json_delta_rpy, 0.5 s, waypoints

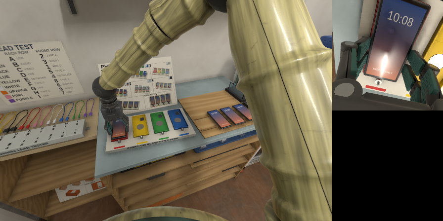R 582 239 897, 0 0 -100, 25 -97 0, 70. Base. Camera 135 1 1391, 76 0 -65, 1 -100 0

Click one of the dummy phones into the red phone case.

{"arm": {"position": {"x": 0.2, "y": -0.2, "z": -3.9}, "rotation": {"roll": 0.0, "pitch": -0.1, "yaw": 0.0}, "grip": 0.56}, "base": {"forward": -0.2, "left": 0.0, "turn_left": 0.0}}
